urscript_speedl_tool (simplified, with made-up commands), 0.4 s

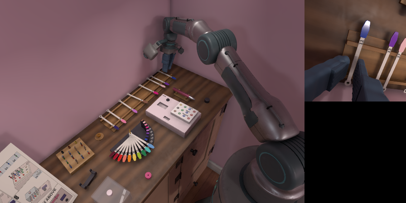R 33 719 925, -15 98 -16, -63 -22 -75, 12. Camera 768, -4 73 69, 100 6 0

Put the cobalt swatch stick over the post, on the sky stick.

speedl(in_tool([0.003, 0.024, 0.038, 0.00, 0.00, 0.00]), a=5)
rq_move(222)
